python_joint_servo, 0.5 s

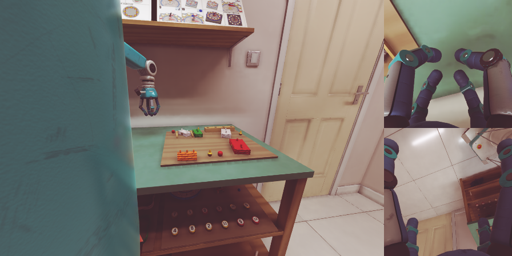R joints 21 146 6 99 -30 102 106, 273 -390 1246, 0 0 -100, 0 100 0, 126, tips 0 -73 123, 72 0 123, 0 72 123, -72 0 123. L joints 107 110 -134 65 118 -73 -34, 274 760 925, -1 0 -100, -100 -2 1, 26, tips 0 20 123, 20 0 123, 0 -19 123, -20 0 123. Torso joints 396. Base. Head 60 16. Camera 124 80 1035, 49 83 -27, 86 -51 0
right.servo_j([0.358, 2.552, 0.102, 1.734, -0.521, 1.785, 1.857])
right.gripper.move(0.126)
right.move_thumb(0.000, -0.073, 0.123)
right.move_index(0.072, 0.000, 0.123)
right.move_middle(0.000, 0.072, 0.123)
right.move_ring(-0.072, 0.000, 0.123)
left.servo_j([1.875, 1.923, -2.343, 1.142, 2.056, -1.276, -0.600])
left.gripper.move(0.026)
left.move_thumb(0.000, 0.020, 0.123)
left.move_index(0.020, 0.000, 0.123)
left.move_middle(0.000, -0.019, 0.123)
left.move_ring(-0.020, 0.000, 0.123)
torso.move(0.396)
base.move(0.000, 0.000, 0.000)
head.move(1.039, 0.278)

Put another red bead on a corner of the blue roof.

right.servo_j([0.359, 2.552, 0.102, 1.736, -0.521, 1.784, 1.858])
left.servo_j([1.493, 1.601, -2.096, 0.932, 2.258, -1.205, -0.565])
left.move_middle(0.000, -0.020, 0.124)
left.move_ring(-0.019, 0.000, 0.123)
head.move(1.037, 0.279)
